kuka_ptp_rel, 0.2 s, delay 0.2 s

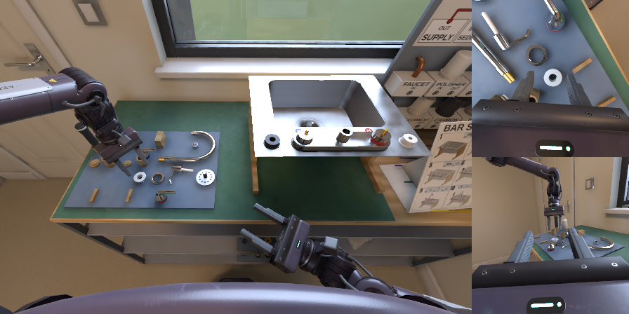R joints -16 67 -55 129 21 33 25, 291 -37 184, 47 86 19, 88 -48 0, 57. L joints 105 49 -127 82 -68 25 -11, 500 327 98, -14 -16 -98, -74 67 -1, 52. Torso joints 763. Base. Head 0 53. Camera 128 1 646, 60 0 -80, 0 -100 0

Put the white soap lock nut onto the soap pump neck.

R: PTP_REL {A1 0.04, A2 -0.11, A3 -0.04, A4 -0.02, A5 -0.07, A6 -0.06, A7 -0.08}
L: PTP_REL {A1 -0.41, A2 -0.48, A3 -0.22, A4 -0.51, A5 0.11, A6 -0.03, A7 -0.37}
